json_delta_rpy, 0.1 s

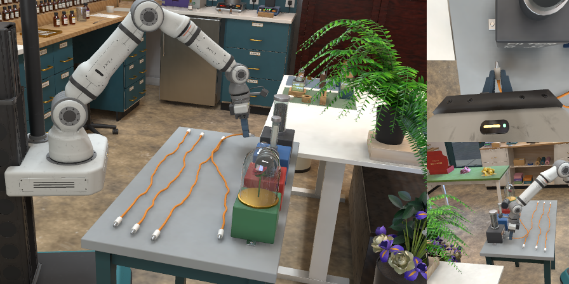R 671 66 54, 22 -5 -98, -26 -97 -1, 12. Camera 290 -1605 687, 14 92 -37, 99 -13 6

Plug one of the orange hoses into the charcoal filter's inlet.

{"arm": {"position": {"x": 2.5, "y": -6.9, "z": -2.0}, "rotation": {"roll": 0.0, "pitch": -0.1, "yaw": -0.8}, "grip": 0.00}}
